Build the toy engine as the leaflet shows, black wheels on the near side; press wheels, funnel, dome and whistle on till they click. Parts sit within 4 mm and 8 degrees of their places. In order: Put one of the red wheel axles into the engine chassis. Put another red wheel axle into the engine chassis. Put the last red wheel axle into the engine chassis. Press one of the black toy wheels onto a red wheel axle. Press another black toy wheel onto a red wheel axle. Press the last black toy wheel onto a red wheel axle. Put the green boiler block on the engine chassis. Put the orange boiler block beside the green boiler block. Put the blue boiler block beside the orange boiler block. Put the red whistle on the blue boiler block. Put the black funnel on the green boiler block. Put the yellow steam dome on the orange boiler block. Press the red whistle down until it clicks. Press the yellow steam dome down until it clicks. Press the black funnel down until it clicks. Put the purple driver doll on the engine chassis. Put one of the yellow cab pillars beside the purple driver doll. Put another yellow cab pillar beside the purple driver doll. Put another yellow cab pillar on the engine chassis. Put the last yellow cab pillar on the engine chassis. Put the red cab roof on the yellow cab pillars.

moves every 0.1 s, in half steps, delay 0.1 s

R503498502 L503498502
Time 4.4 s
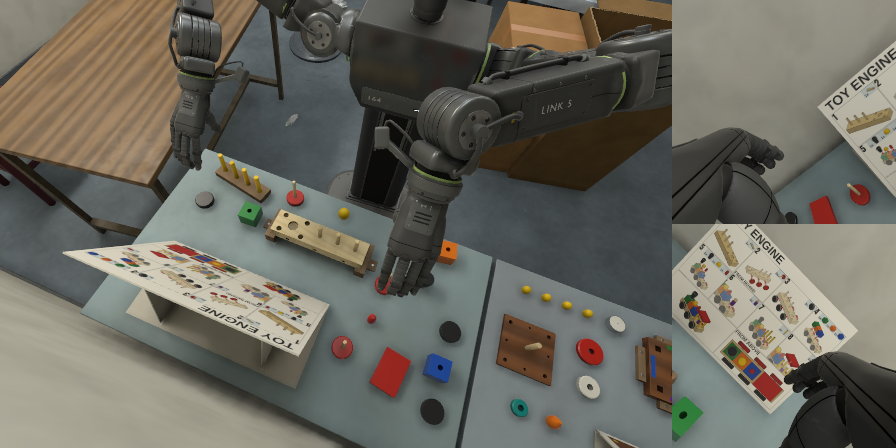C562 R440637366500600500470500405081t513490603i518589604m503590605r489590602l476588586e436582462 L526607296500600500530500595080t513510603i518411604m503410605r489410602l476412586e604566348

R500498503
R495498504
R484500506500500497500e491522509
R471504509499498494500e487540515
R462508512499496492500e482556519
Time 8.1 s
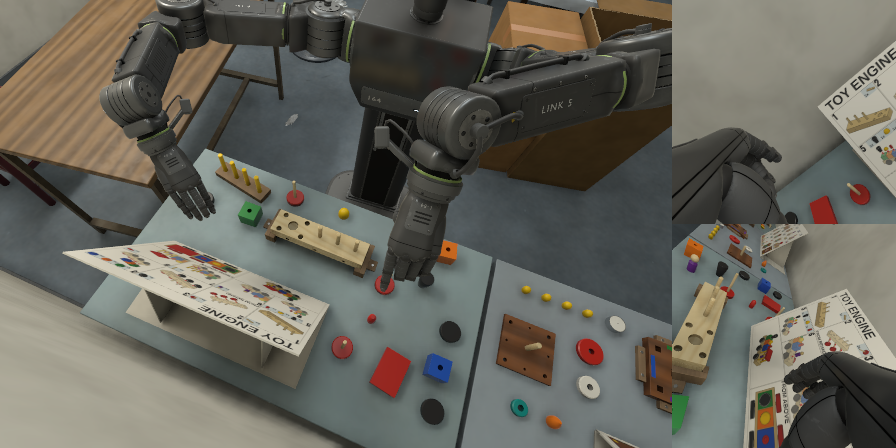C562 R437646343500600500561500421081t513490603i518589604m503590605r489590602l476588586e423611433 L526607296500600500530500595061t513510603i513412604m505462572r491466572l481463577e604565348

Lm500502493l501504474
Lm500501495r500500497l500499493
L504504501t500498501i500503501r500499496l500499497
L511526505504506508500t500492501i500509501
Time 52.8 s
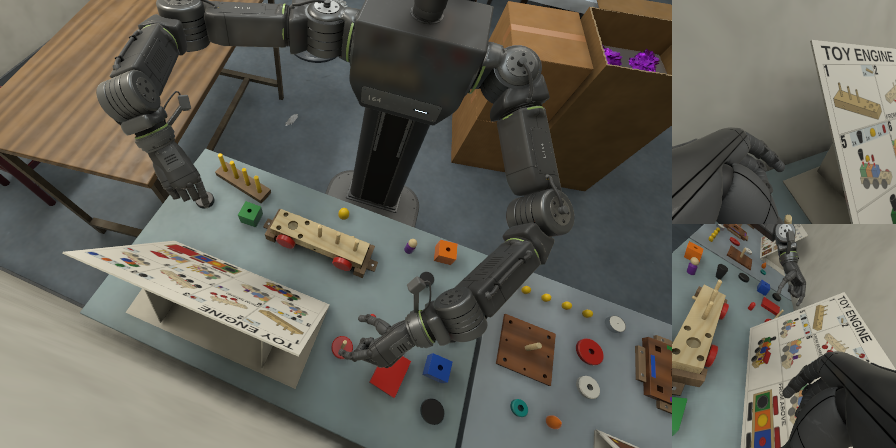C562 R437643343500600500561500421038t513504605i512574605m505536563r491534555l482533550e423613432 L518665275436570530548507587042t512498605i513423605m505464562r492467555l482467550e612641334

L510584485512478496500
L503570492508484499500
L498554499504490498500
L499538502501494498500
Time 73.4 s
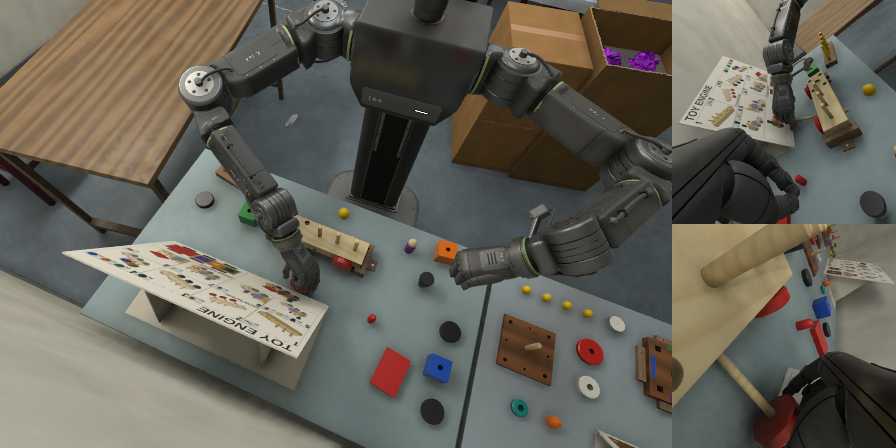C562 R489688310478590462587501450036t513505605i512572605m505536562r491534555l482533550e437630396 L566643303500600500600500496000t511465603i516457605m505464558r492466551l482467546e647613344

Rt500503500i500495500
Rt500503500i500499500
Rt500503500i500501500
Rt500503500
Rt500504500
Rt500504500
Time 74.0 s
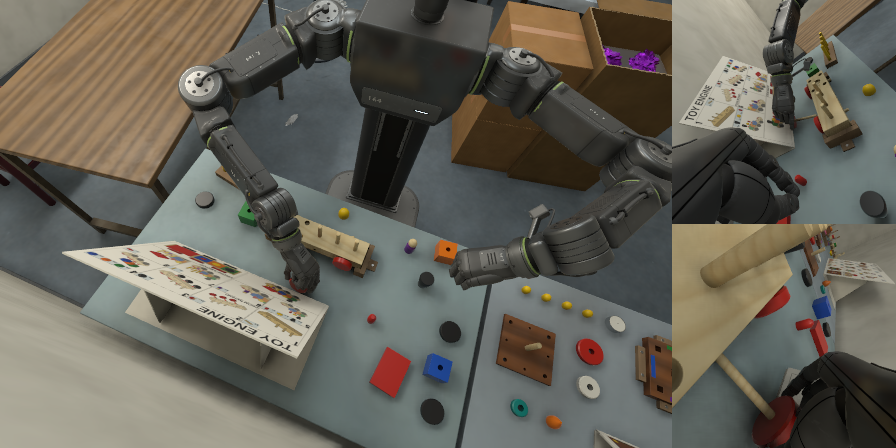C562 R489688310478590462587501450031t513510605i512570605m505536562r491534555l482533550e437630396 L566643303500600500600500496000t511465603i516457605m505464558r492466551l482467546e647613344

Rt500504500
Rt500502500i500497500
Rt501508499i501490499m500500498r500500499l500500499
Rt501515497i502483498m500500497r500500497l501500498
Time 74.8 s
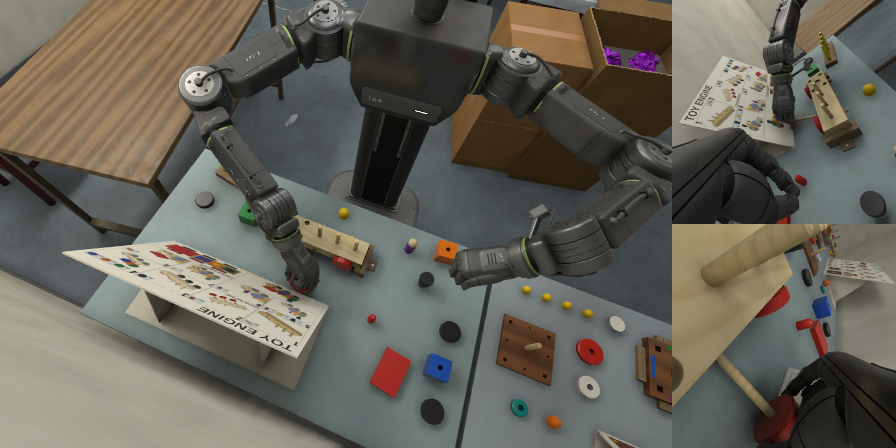C562 R489688310478590462587501450026t513513604i513568605m505536559r491534553l482533548e437630396 L566643303500600500600500496000t511465603i516457605m505464558r492466551l482467546e647613344

R499468502507496497500m500500497r500500498l500500498
R499458502515492493500
R499458502524486487500m500500497r500500498l500500498
R502470504530484485500
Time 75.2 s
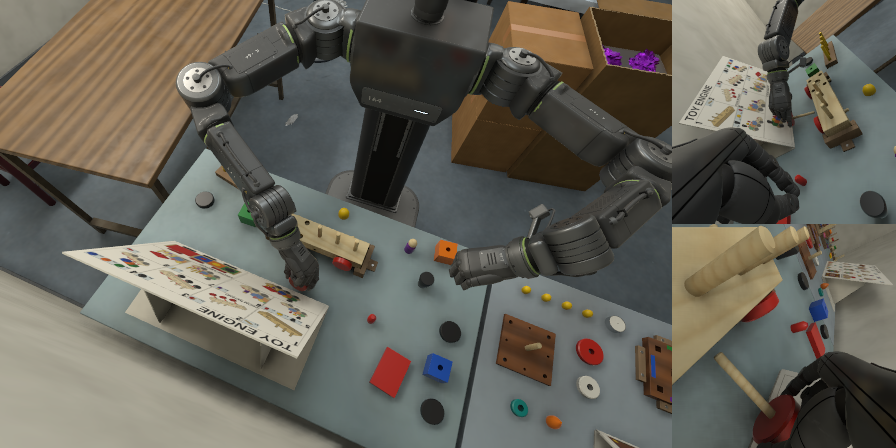C562 R488684310480591465588501452026t513514604i513568605m505536556r492534550l482533545e436627396 L566643303500600500600500496000t511465603i516457605m505464558r492466551l482467546e647613344

R502494504530482485500
R504518505528484485500t502519496m500501499r500501498l500501499
R503534507517490490500
R503534507509496494500
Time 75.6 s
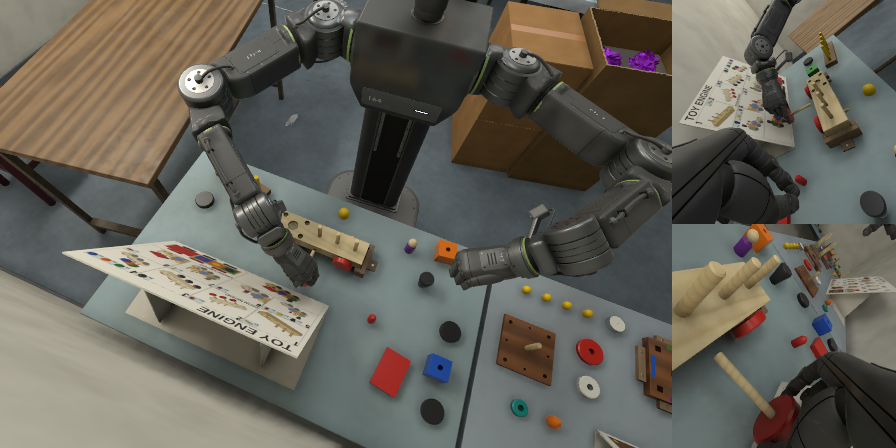C562 R489683311492598482593501462026t513514604i513568605m505537553r492534548l482534544e439628392 L566643302500600500600500496000t511465603i516457605m505464558r492466551l482467546e647613344

R501524506
hold
hold
hold
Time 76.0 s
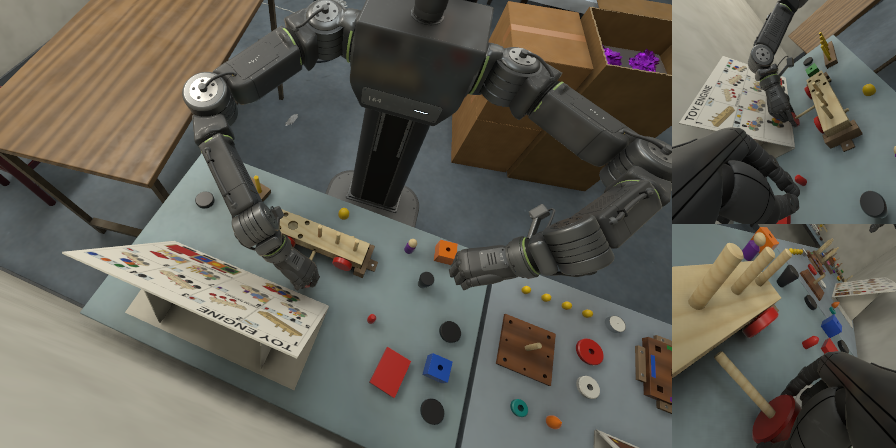C562 R490687312494599484593500463026t513514604i513568605m505537553r492535548l482534543e440630391 L566643303500600500600500496000t511465603i516457605m505464558r492466551l482467546e647613344

R500496507497500500500
R500492510494502501500
R499492512
R500496510
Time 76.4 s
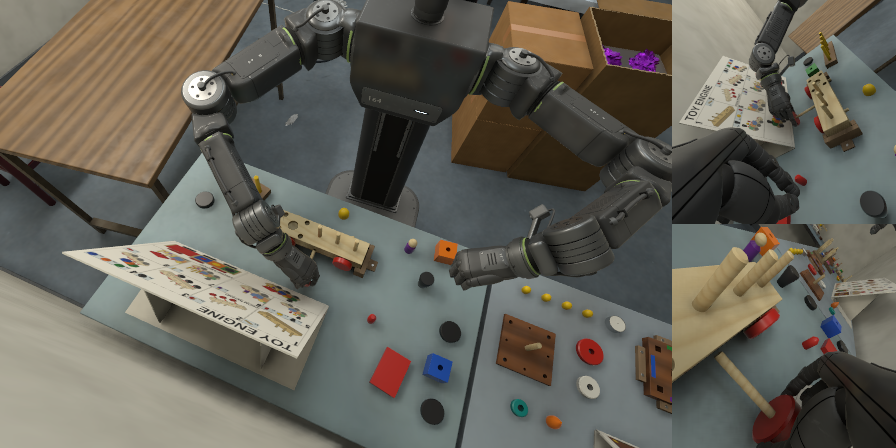C562 R490686312493598483593500463026t513514604i513568605m505537553r492535548l482534543e439629392 L566643302500600500600500496000t511465603i516457605m505464558r492466551l482467546e647613344

R501498508499500502500
R503500507
R503498510
R504498512
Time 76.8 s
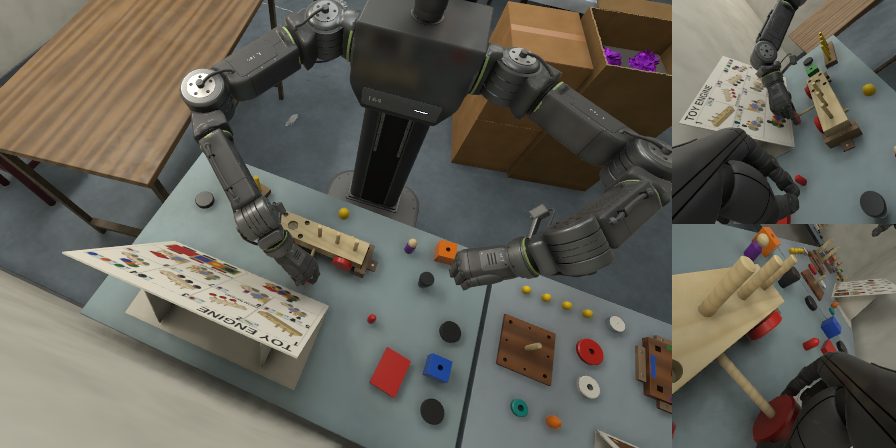C562 R490686314493598482593500462026t513514604i513568605m505537553r492535548l482534543e438629393 L566643302500600500600500496000t511465603i516457605m505464558r492466551l482467546e647613344

R505498513
R504498512
hold
hold
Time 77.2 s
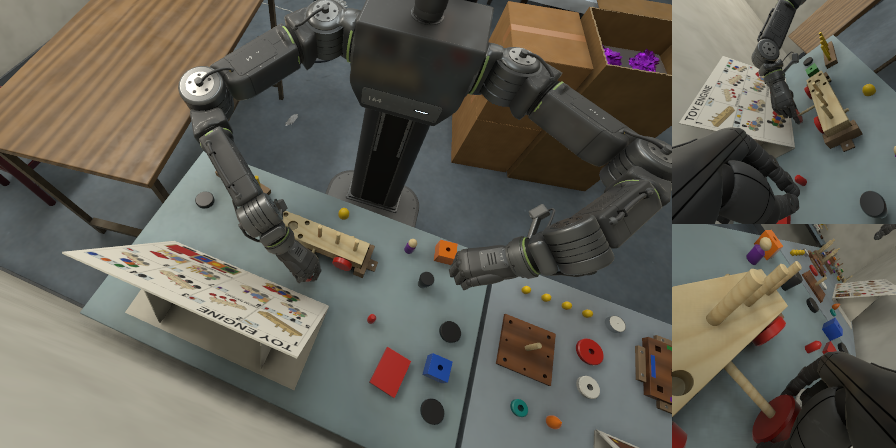C562 R490686315492598482593500462026t513514604i513568605m505537553r492535548l482534543e438629394 L566643303500600500600500496000t511465603i516457605m505464558r492466551l482467546e647613344

hold
R503500510e499496502
R506500516e498490499
R507498517510500497500e501498498
R506498516520498492500e509502487
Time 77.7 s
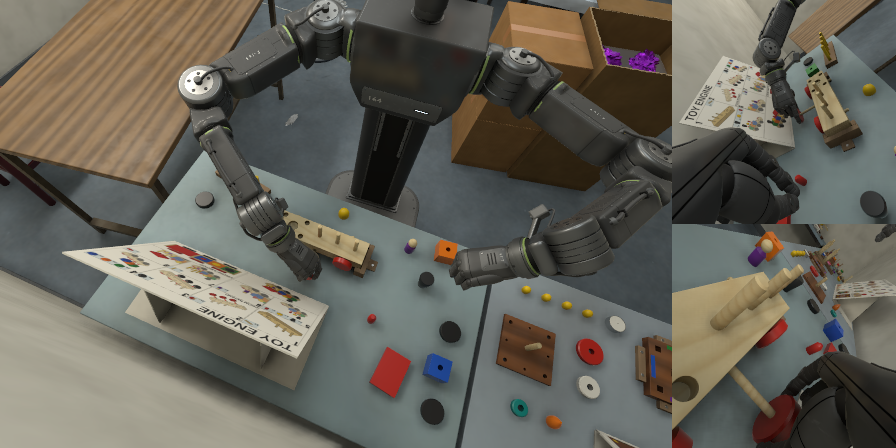C562 R491686317493598482593500462026t513514604i513568605m505537553r492535548l482534543e437628395 L566643302500600500600500496000t511465603i516457605m505464558r492466551l482467546e647613344

R506498516530498489500
R506498519531500488500
R508498523531500488500
R510498527532500486500
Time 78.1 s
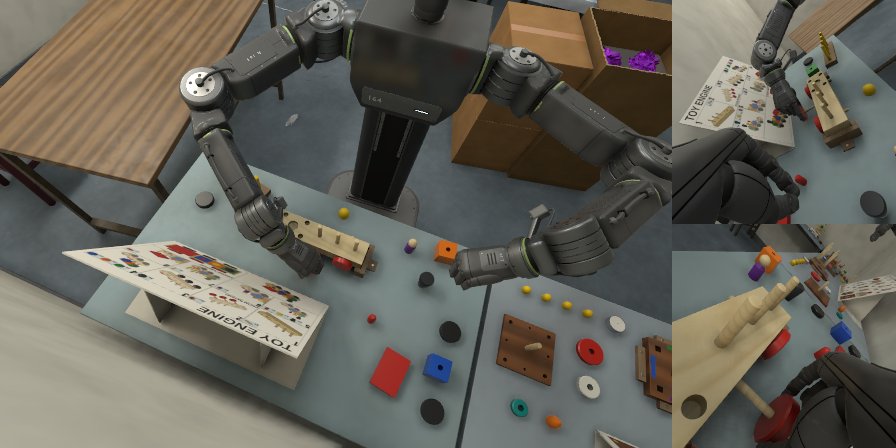C562 R492686320498600497593501463026t513514604i513568605m505537553r492535548l482534543e438628393 L566643302500600500600500496000t511465603i516457605m505464558r492466551l482467546e647613344

R511498530532500486500
R512500531531500488500
R512500531520500492500
R512498531
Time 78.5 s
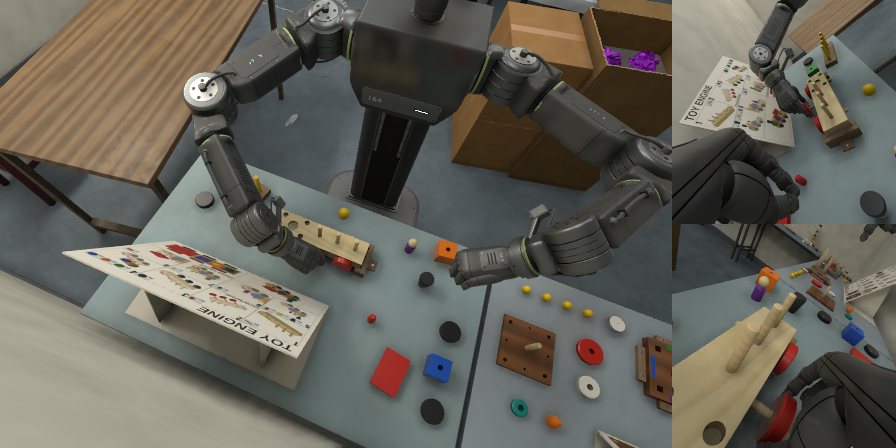C562 R494686325506598516593500463026t513514604i513568605m505537553r492535548l482534543e440630391 L566643303500600500600500496000t511465603i516457605m505464558r492466551l482467546e647613344

R508498523503500500500
hold
hold
hold
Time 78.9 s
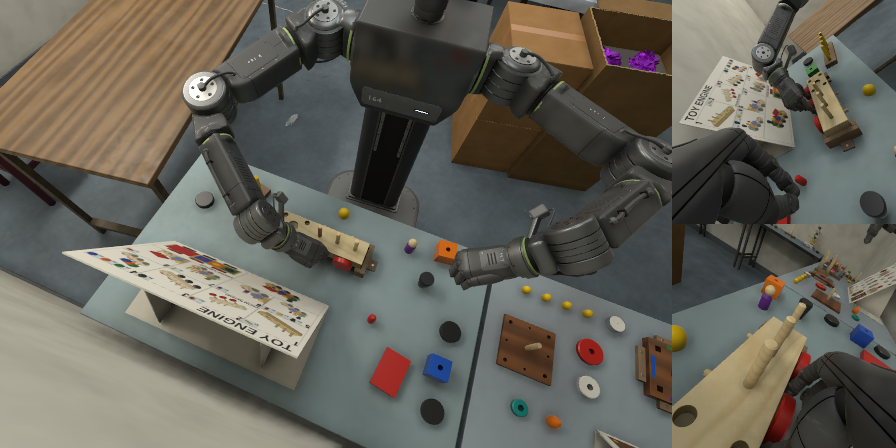C562 R496686329508598520593500463026t513514604i513568605m505537553r492535548l482534543e439630393 L566643303500600500600500496000t511465603i516457605m505464558r492466551l482467546e647613344

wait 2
Rt501509499i501490499
Rt501500500i500499500
Rt500499500i500501500
Rt500499500i500502500
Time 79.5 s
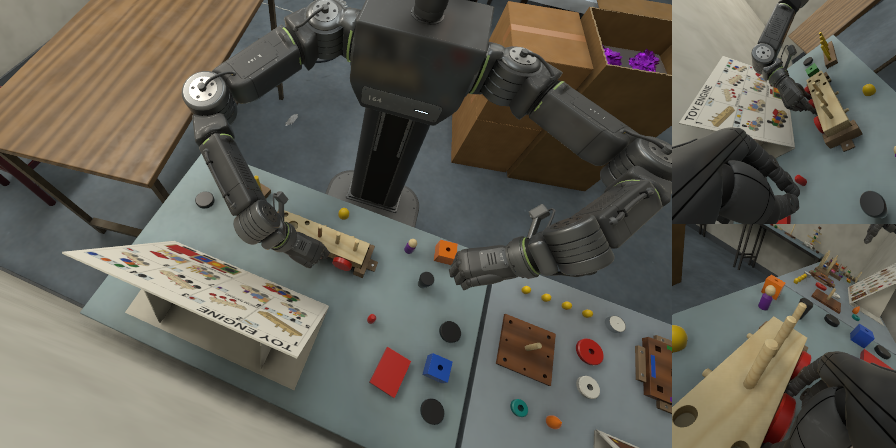C562 R496686329508598520593500463028t514512605i513569605m505537553r492535548l482534543e439630393 L566643303500600500600500496000t511465603i516457605m505464558r492466551l482467546e647613344

Rt500499500i500502500
Rt500498500i500503500
Rt500494500i500505500m500499503r500500502l500499502
Rt499494500i500503500m500499506r500499503l500499504
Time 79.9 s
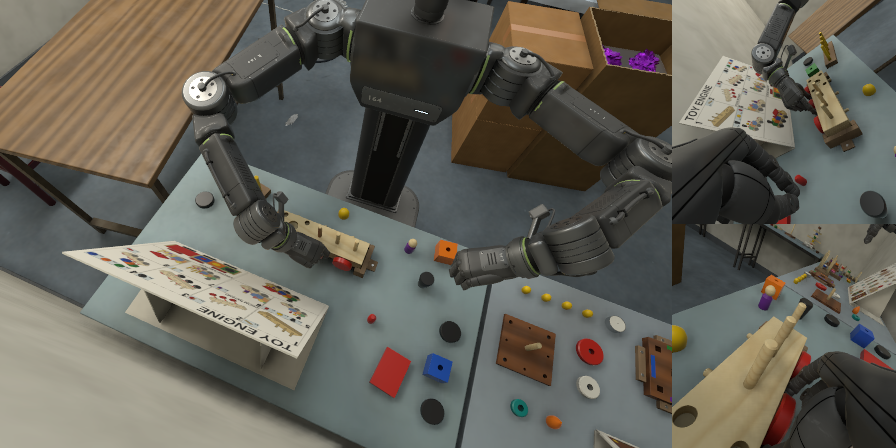C562 R496686329508598520593500463031t513511605i513572605m505537553r492535548l482534543e439630393 L566643303500600500600500496000t511465603i516457605m505464558r492466551l482467546e647613344

Ri500501500m500499506
Ri500499500m500500505r500500505
R498492499i499500500m500500504r500500504 L505508496506494502500t501500500i500501499
R496480495t500499500i500501500l500500501 L513522485515482506500t501514502i499488502m500500502r500500502l501500501
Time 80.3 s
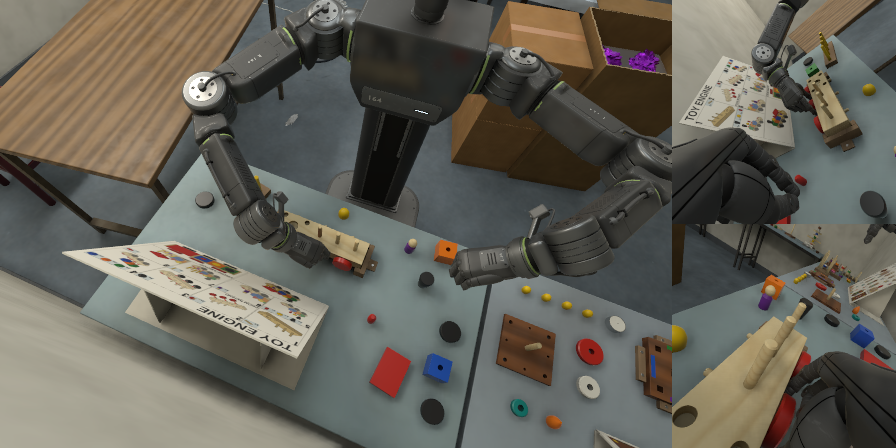C562 R496686329508598520593500463037t513505605i513574605m505536560r492534552l482533547e439630393 L566643302500600500600500497000t511465603i516457605m505464558r492466551l482467546e647613344

R494470491i500501500r500500502l500500501 L520536475524472512500t500530502i498471502m500500504r500501504l500500501
R495464489l500500501 L524542470527466514500t501533500i497466500m500500504
R490460493499502502500l501500501e498478496 L526546470527466514500l500500501
R479456502499506502500l501500502e489474509 L525546471528466512500t500511499i498489498l500500501e507518505
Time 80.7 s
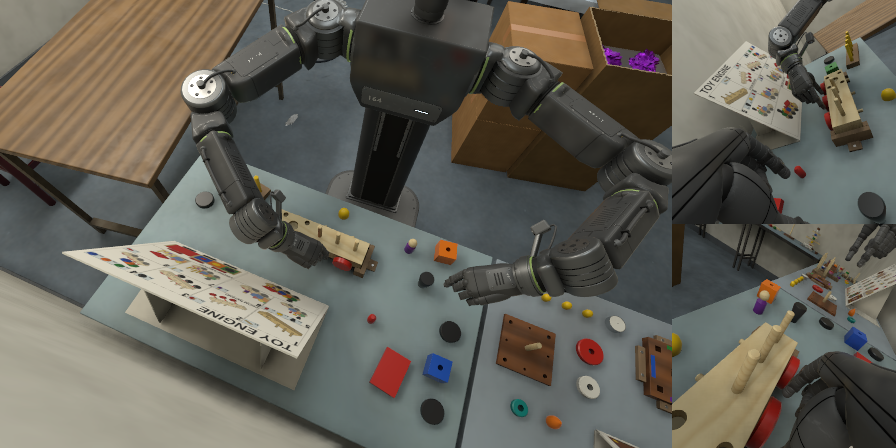C562 R495681327508598520593500463038t513504605i513574605m505536562r492534555l482533548e439629392 L569649298492599514599506514034t512493605i514428607m505464561r492467555l482467547e648616345

R459450510496510502500e476470527 L525546471528466512500t500503499l501501503
R438444518495516504500 L522544472528464512500i500500499
R421442525492520504500 L522546472527464514500i500501500l500500501
R409438528491524506500 L522546472527464514500
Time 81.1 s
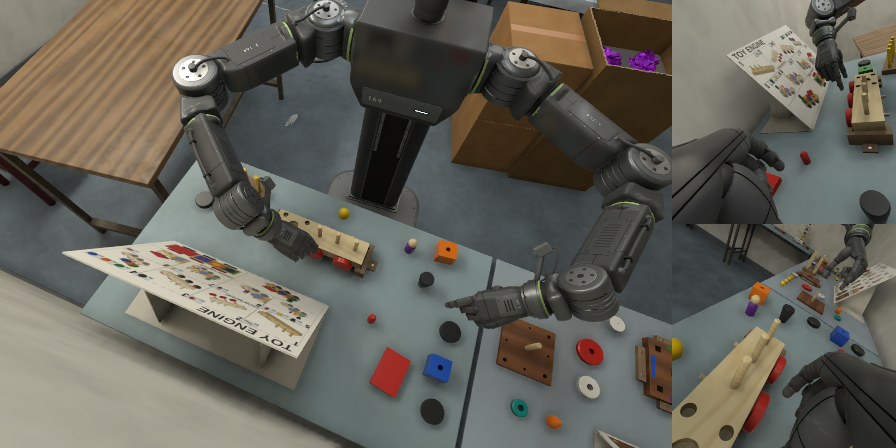C562 R487672329507598517590501456038t513504605i513574605m505536562r492534555l482533550e435623396 L573658293480594528593509536043t512499604i513422605m505464562r492467555l482468550e649619346

R402438531491524506500 L525548471527466514500t500499500i500501500
R399438532493526507500 L525550471528466512500
R399440532493526507500e471474575 L524552473526466511500l500500501
R399442532493526507500e477474570 L523552475526466511500
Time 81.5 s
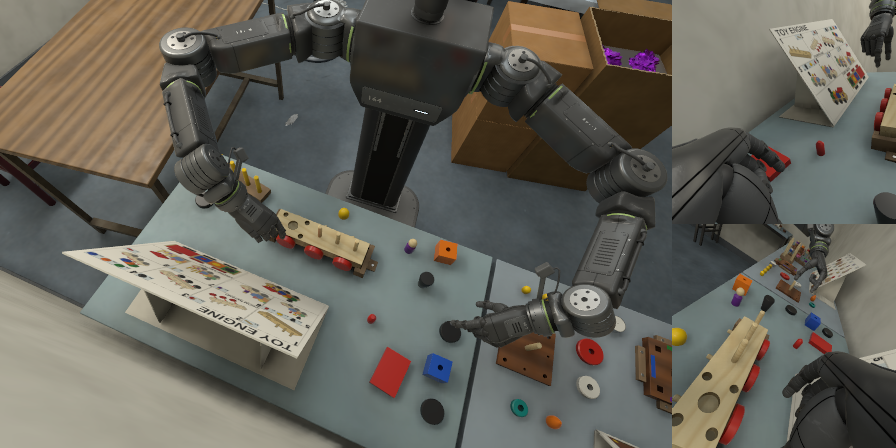C562 R467660334505599510581502441038t513504605i513574605m505536562r492534555l482533550e427617414 L578668287463584539580508559041t512498604i513424605m505464562r492467555l482467550e649625347

R400444530491526506500e483476566 L523552475527464514500
R403446529493526507500 L523554475527464514500
R412450528493524507500 L518554478524468512500
R421456525494520505500 L513550485520474509500
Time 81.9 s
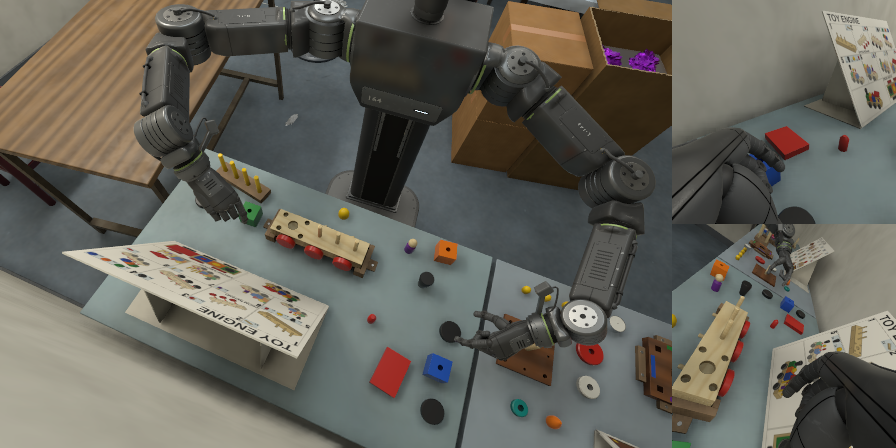C562 R452651339503600505571501430038t513504605i513574605m505536562r492534555l482533550e424614423 L581676283449575543567504574041t512498604i513424605m505464562r492467555l482467550e648629347

R431462522494518505500 L507536493513484506500
R437466519495516504500 L504520498
R452474515496512502500
R473484510 L500500500500498500500
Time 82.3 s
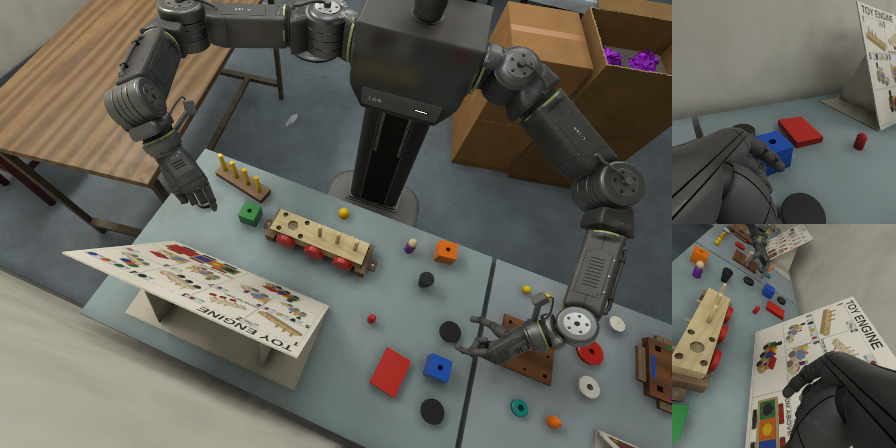C562 R438644342501600500562500422038t513504605i513574605m505536562r492534555l482533550e423613432 L582682281442569543560500580041t512498604i513424605m505464562r492467555l482467550e647633347

R492494504499502502500 L499498502
hold
hold
hold
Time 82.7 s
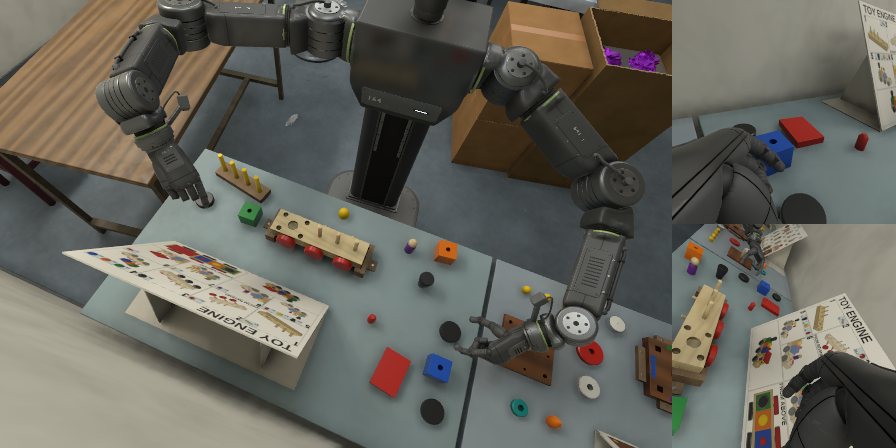C562 R437644343500600500562500421038t513504605i513574605m505536562r492534555l482533550e423613432 L582682281442569543559500580041t512498604i513424605m505464562r492467555l482467550e647633347

hold
L497508505
L493520507
L489528509
L489530509
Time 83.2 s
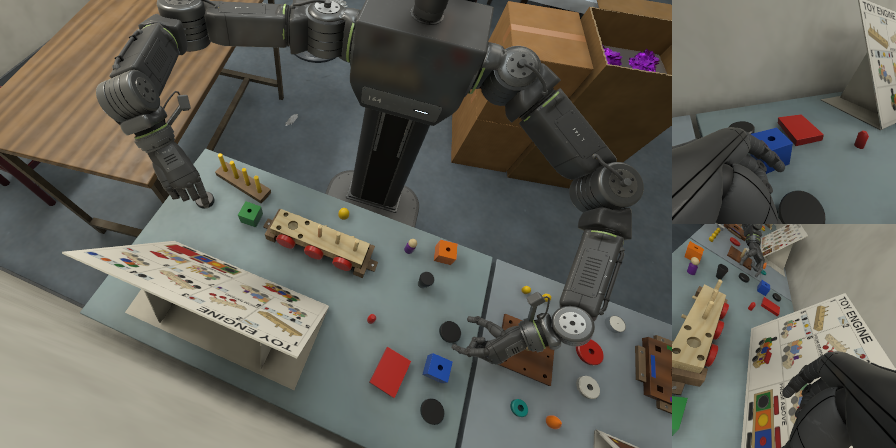C562 R437644343500600500562500421038t513504605i513574605m505536562r492534555l482533550e423613432 L580685282442569543559500580041t512498604i513424605m505464562r492467555l482467550e647635347

L489530509
R500498503 L490530510
L490526510
L493522507
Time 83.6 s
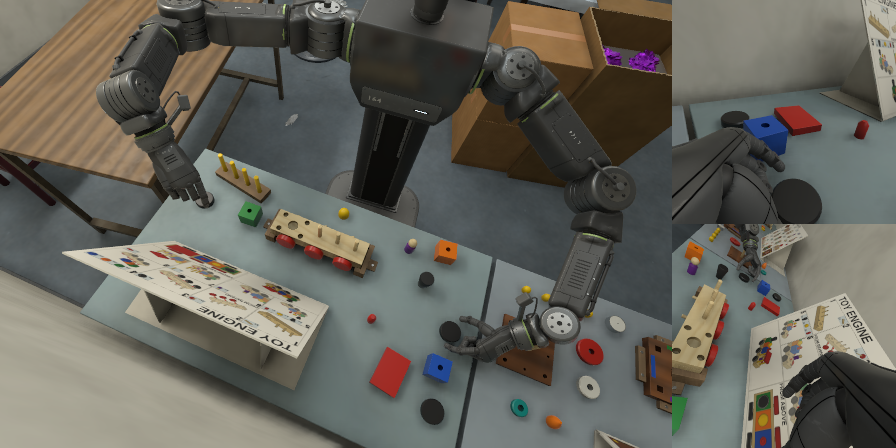C562 R437644343500600500562500421038t513504605i513574605m505536562r492534555l482533550e423613432 L579690283442569543559500580041t512498604i513424605m505464562r492467555l482467550e646637347

L494514505
hold
hold
Lt500496500i500503500
Lt500494500i500505500
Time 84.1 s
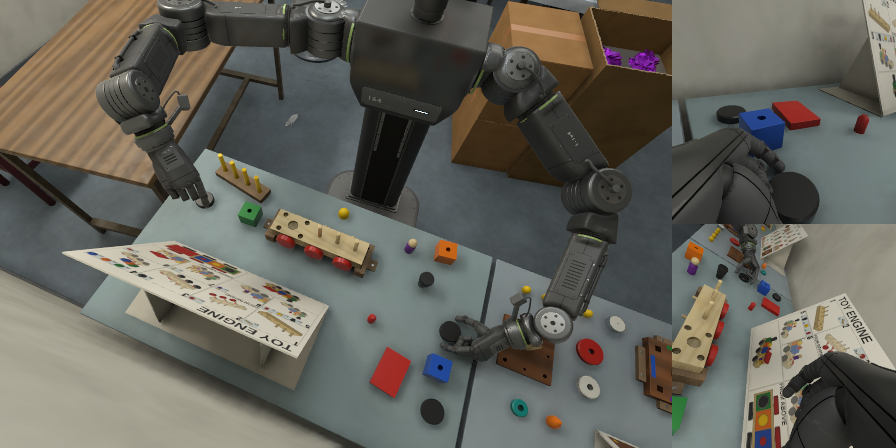C562 R437643343500600500562500421038t513504605i513574605m505536562r492534555l482533550e423613432 L578692284442569543559500580041t513498604i513424605m505464562r492467555l482467550e645638347

hold
Lt499495500i499505500
Lt499496500i499505500
Lt499496500i499505500
L502500501t500496500i500505500
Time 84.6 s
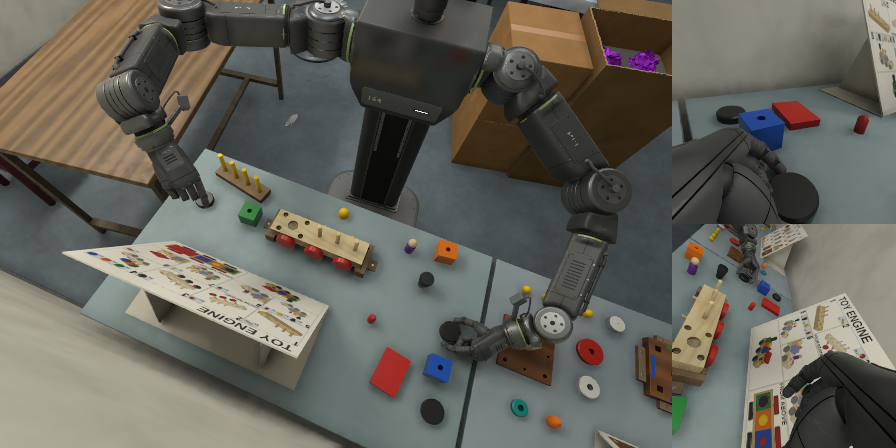C562 R437643343500600500562500421038t513504605i513574605m505536562r492534555l482533550e423613432 L578692284442569543559500580032t513491604i513429605m505464562r492467555l482467550e645638347

Lt500495500i500505500
Li500505500
Lt499500500i500501500
Lt500493500i501508500l501500499
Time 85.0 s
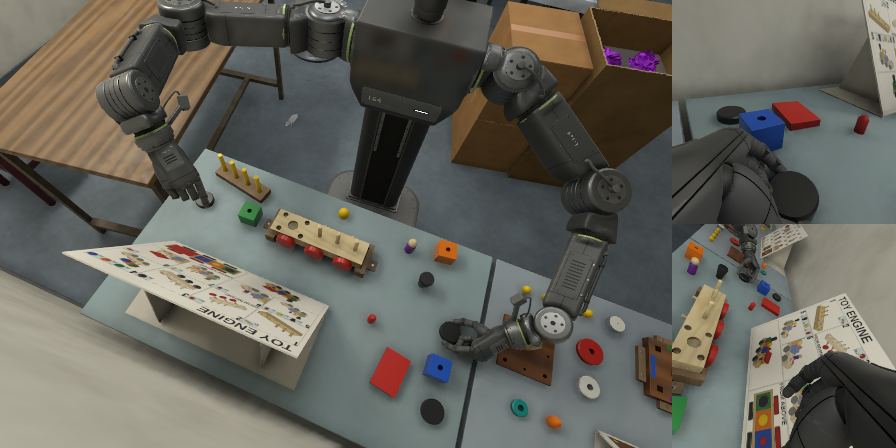C562 R437643343500600500562500421038t513504605i513574605m505536562r492534555l482533550e423613432 L578692284442569543559500580028t513488604i513432605m505464562r492467555l482467550e645639347

Lt500486498i501515498m500500497r500500498l501500498
Lt500482497i501519497
L500494503t500483497r500500497l501500498
L500484503t500481496i501519496m500500497l500500498
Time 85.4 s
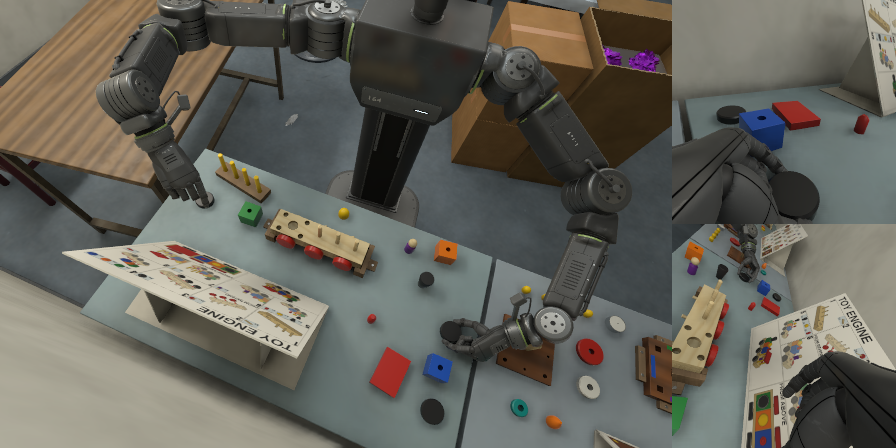C562 R437643343500600500562500421038t513504605i513574605m505536562r492534555l482533550e423613432 L578692284442569543559500580025t513487604i513434605m505464560r492467554l482467549e645639347

L497464505497502498500t501481496i502519496r500500498
L493444510491506496500t501484497i502516497m500500497r500500498l500500498
L484422518482512494500t501490499i501511499m500500497r500500498
L474406526475518494500t501488498i501513498r500500498l500500498
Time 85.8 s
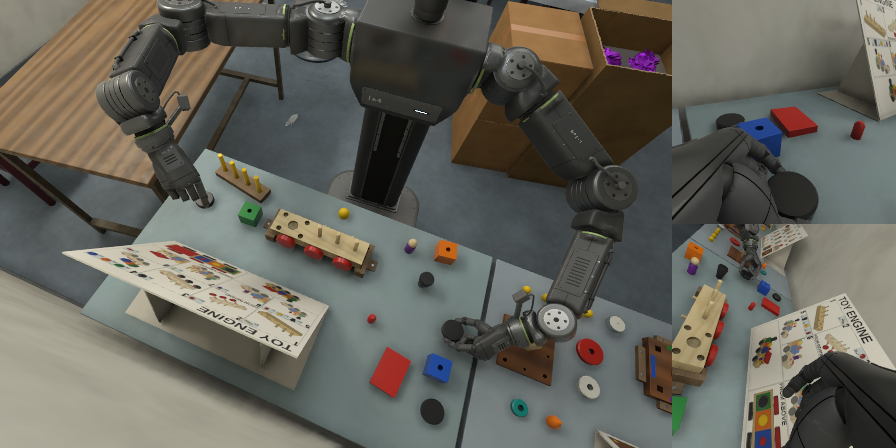C562 R437643343500600500562500421038t513504605i513574605m505536562r492534555l482533550e423613432 L577687284444571542560501580024t512486604i512434605m505464557r492467551l482467547e647636348

L463400535469522492500t502486498i502514498m500500498r500500498
L457408543465524490500t501484497i502517497m500499498l500499498
L450424550463524491500t501482497i502518497r500499499
L442440557463524491500t501481496i502519496
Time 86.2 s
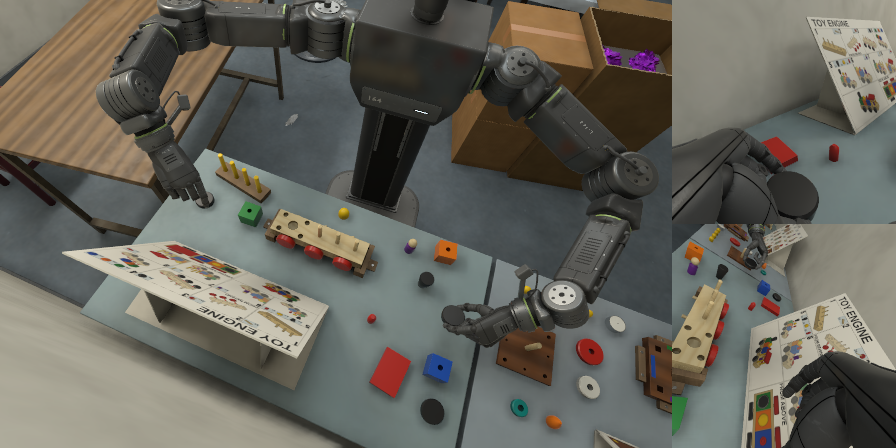C562 R437643343500600500562500421038t513504605i513574605m505536562r492534555l482533550e423613432 L572671289452581534570511571025t513486604i513434605m505463554r492467549l482467545e652628350

L436456563463524491500r499499499l500499499e504476501
L433468567463524491500r499499499e499474494
L431476569463526491500e493478490
L429482572464526489500
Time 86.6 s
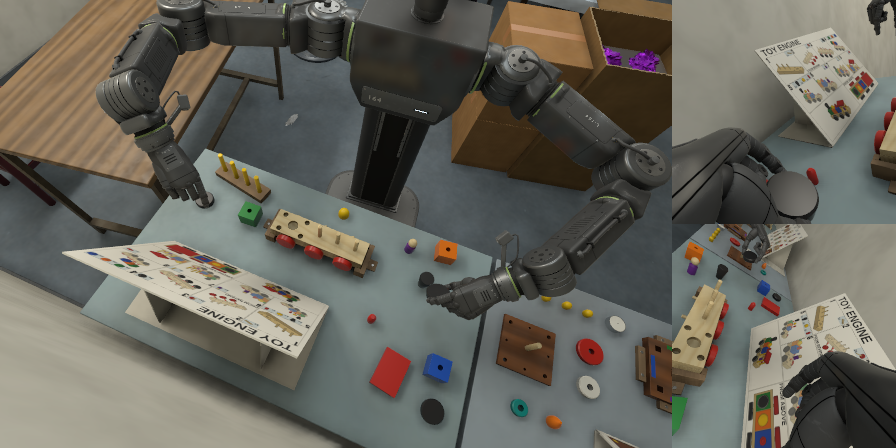C562 R437644343500600500562500421038t513504605i513574605m505536562r492534555l482533550e423613432 L559662301463591518581523553025t513486604i513434605m505463553r491466548l482465543e653623350

L428486574464526489500
R504500501t500502500i500498500 L427490576463524491500
R521510495504496498500t500504500i500495500 L427492576463524491500t502482496r500499499
R541522487505490496500 L424496576463524491500t502484497i502516497
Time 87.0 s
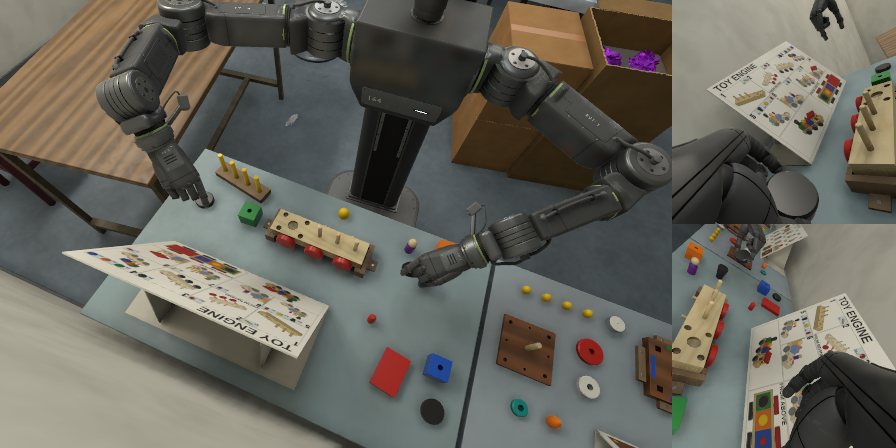C562 R437644343500600500562500421038t513504605i513574605m505536562r492534555l482533550e423613432 L548660312470595504589527537025t513486604i513434605m505463553r491465548l482465543e650621348

R559534478509484494500t500504500i500495500 L425500574461524489500t501490499i501511499
R570542474510480493500t500503500i500495500 L425502574461524489500t501492499i501509499r500499500
R581548472511478491500t500503500i500495500e512504435 L428504574461524489500
R591554469513476489500t500504500i500495500e514510429 L430506575463526491500
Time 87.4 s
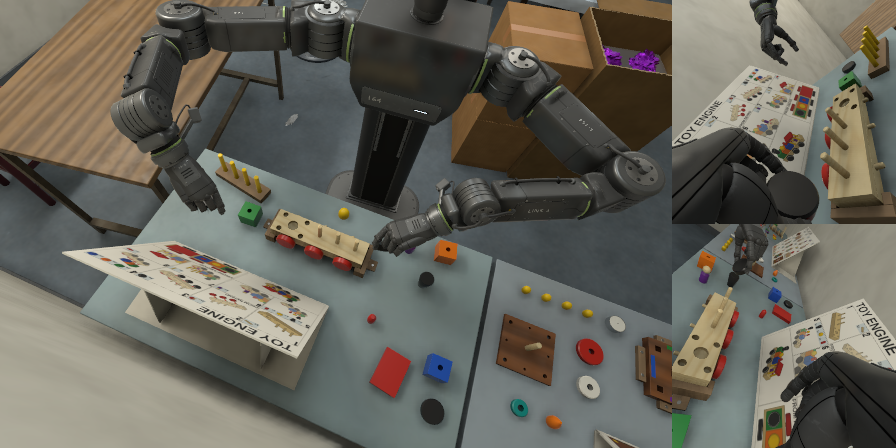C562 R448650339504600506569502428030t513509605i513567605m505536562r492534555l482533550e424615423 L533660326476595482595526514026t513487604i513434606m505463553r492464547l482465543e639622339

R596556468513476489500t500504500i500495500e520512423 L432510572463526491500
R598560466513474489500t500504500i500495500e527522416 L433514570463524491500
R598562466513474489500t500504500i500495500 L435518567461524489500
R596562468513474489500t500504500i500495500 L439524565462524488500
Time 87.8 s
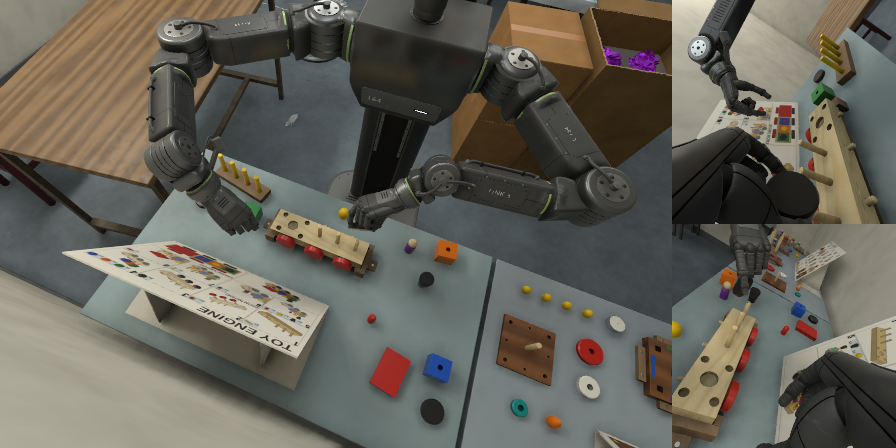C562 R464661333509598515580502440022t513514605i513561605m505536562r492534555l482533550e429618409 L521662338478591464598521493026t513487604i513434606m505463553r492464547l482465543e623625333

R595564469511476491500t500505500i500495500 L444534561462524488500
R591564472511476491500t500505500i500494500 L451546556463524491500
R585564474511478491500t500505500i500494500 L459562547464524492500e426534497
R577560478510482493500t499505500i500494500 L466576537467522491500
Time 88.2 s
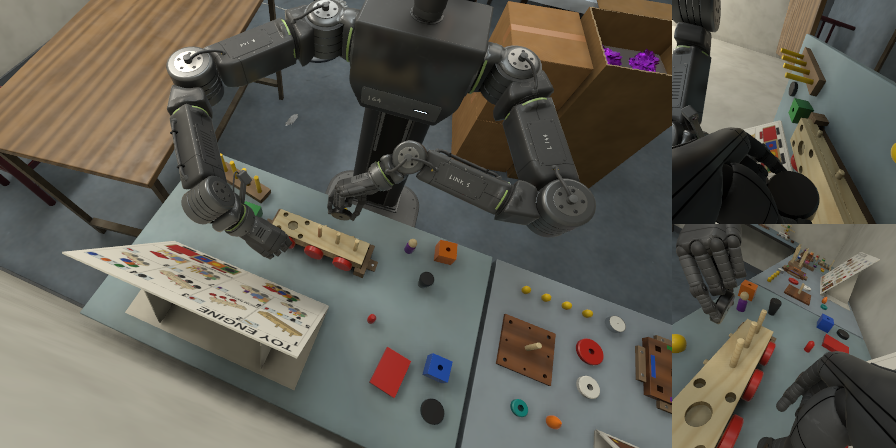C562 R481672327512596525588501453014t513519605i513555606m505536562r492534555l482533550e437625395 L510669348477581446596510475026t513487604i513434606m505463553r492464547l482465543e607631331

R563556484507486493500t500505500i501494500 L476578527473518493500t500489499i500511499
R551550487505488496500t500505500i501494500 L484574518480514493500t501487498i501513498
R536544494504492498500t500505500i501494500e532522469 L493560510488508496500t501485498i501515498
R526536499501494498500t500505500i501494500e522514479 L498546503t501488498i502513498
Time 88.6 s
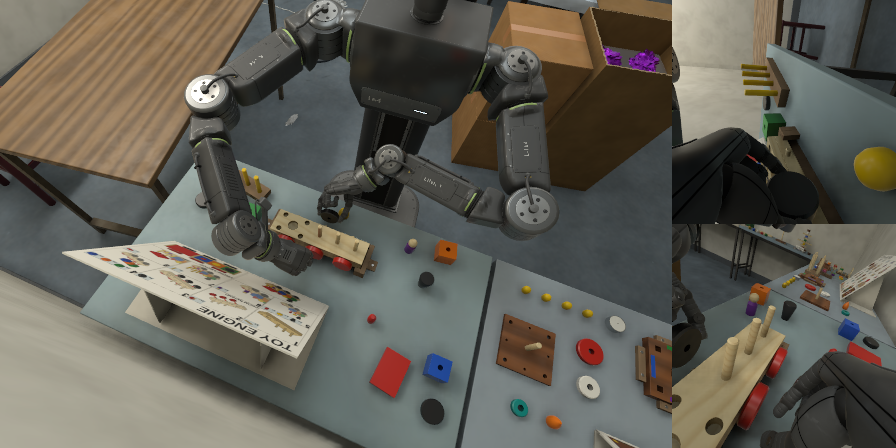C562 R492682324513594531592500462005t513524605i514548606m505536562r492534555l482533550e444630387 L506682352475573436593501464025t513486604i512434606m505463553r492464547l482465543e601638332

R513522502t500505500i501495499 L499526502t500490498i501511498
Rt500506500i500496499 L499510502t500492499i501509499
R502502501500500500500t500506500 L500502503
Rt500506500 Lt501490499
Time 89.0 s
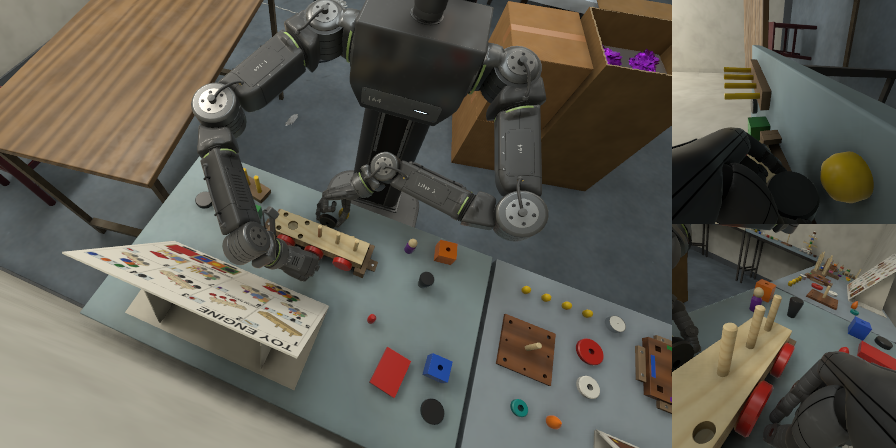C562 R494686324513594532593500463000t513530605i514542605m505536562r492534555l482533550e445631386 L505687352475572436593500463026t513487604i513434605m505463553r492464547l482465543e600641333

Lt501488498i501511498
R502498504t500507498i501494498 Lt501485498i501514498
R503496507i501493498m500500497r500500498l500500498 L501496498499496502500t501483497i501516497
R505496511i501494498 L500496497497492500500t501482497i502518497
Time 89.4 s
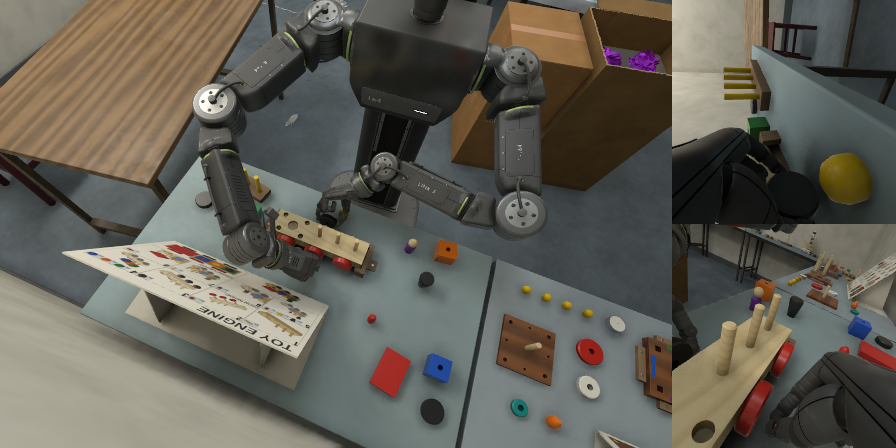C562 R494687324513594532593500463000t512534605i514543605m505536562r492534555l482533550e445631386 L505687352475572436593500463025t513486604i513434605m505463553r492464547l482465543e600641333

R508494513r500500497l500500498 L500494497497488500500t500488498i501512498
R508496513m500500498l500500498 L501496496497488500500t500492499i501509499
R506496509t500504499i500499500m500501499r500501499l500500499 L501496496
Ri500501500m500500501r500500501l500500501 L499498494i501509499
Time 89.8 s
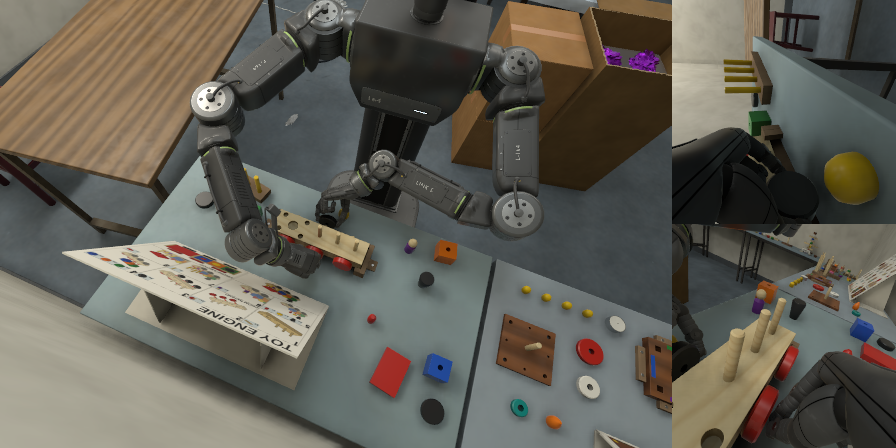C562 R495686326513594532593500463000t512533605i514541605m505536559r492534552l482533547e444631387 L505686351479571433595500470025t513487604i512434605m505463553r492464547l482465543e599642334

Ri501500500m500500502 L499498494500498500500
Rt501506498i501498499 L499500494
Rt500504499i500499500 L497500493t501490499i501510499
Rt501503499m500500501r500500501 L497498493t501488498i501512498
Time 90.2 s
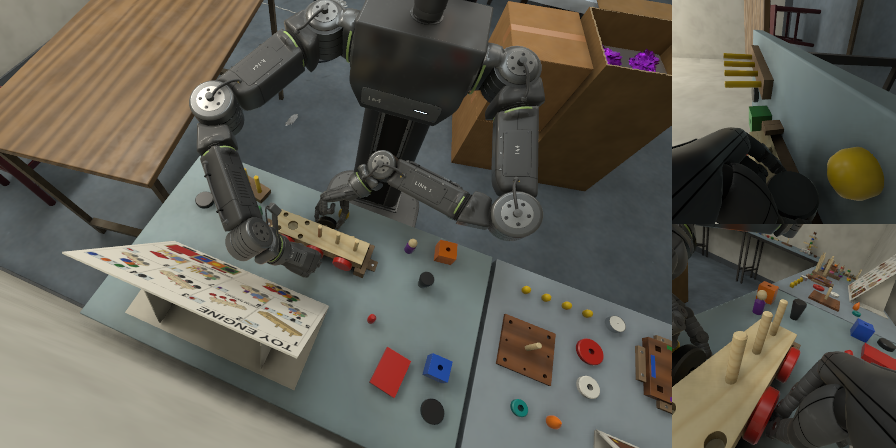C562 R495686326513594532593500463000t512533605i515542605m505536560r492534553l482533548e444631387 L505686350479571433596500471026t513487604i513434605m505463553r492464547l482465543e599642334

Rl500500501 L499498494t501486498i501513498
Rt501507498i501496499m500500499r500501500l501500500 Lt501484497i501515497
Rr500501498l500500499 Lt501490499i501509499
Rm500500498l500500498 Lt500491499
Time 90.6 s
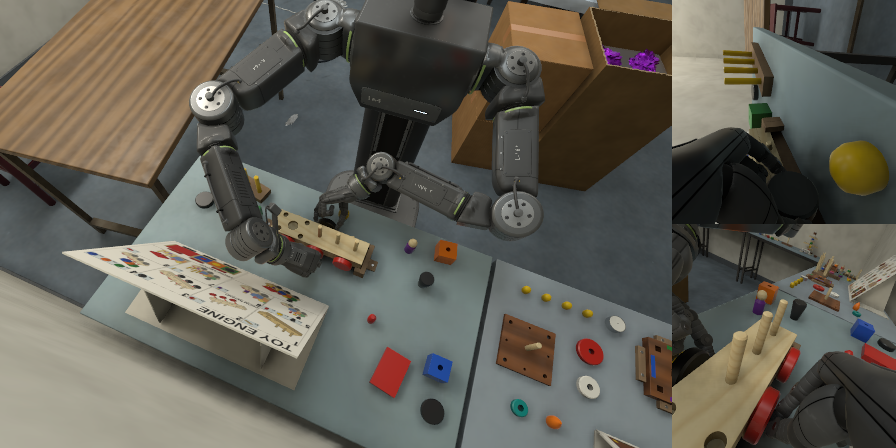C562 R495686326513594532593500463000t512534605i515542605m505536560r492534554l482533549e444631387 L504686348479571433596500471025t513486604i512434605m505463553r492464547l482465543e599642333

Rm500500498r500500498
Rl500500498 Lt500491499
Rt500505498 Lt501489499i501511499
R503498502i500496498m500500499r500500499 Lt501487498i501513498
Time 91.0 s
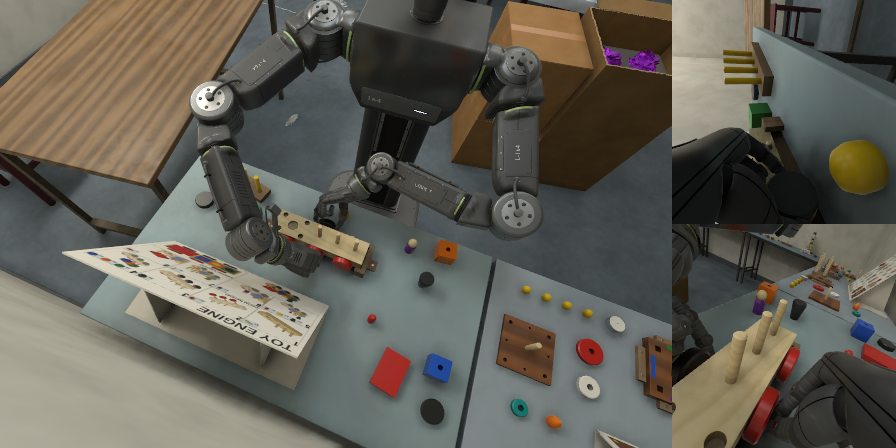C562 R495686326513594532593500463000t512534605i515543605m505536558r492534552l482533547e444631387 L504686348479571433596500471026t513487604i513434605m505463553r492464547l482465543e599642333

R505498503 Lt501485498i501514498
Rl500501500 Lt501488498i501513498
Ri501497499 Lt500492499i501509499
Rt501504498
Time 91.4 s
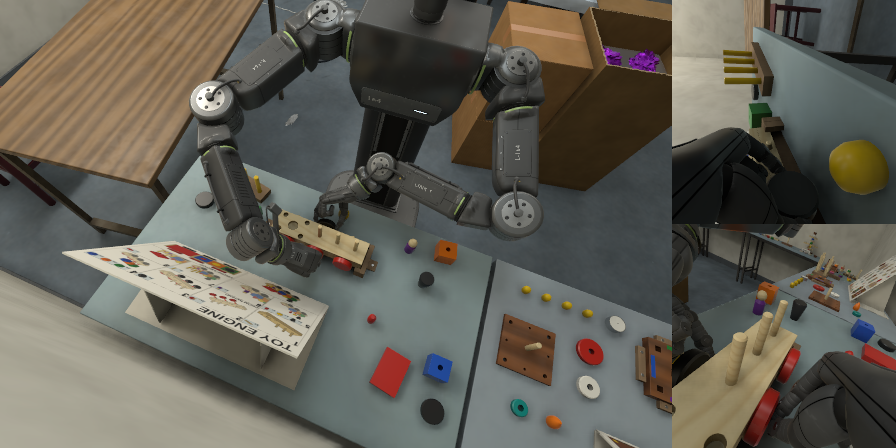C562 R495686326513594532593500463000t512534604i514543605m505536557r492534551l482534546e444631387 L504686348479571433596500471025t513486604i513434605m505463553r492464547l482465543e599642333

hold
Lt500491499
L502498501
L500498500t500490499i500510499
L498498499t500495500i500505500
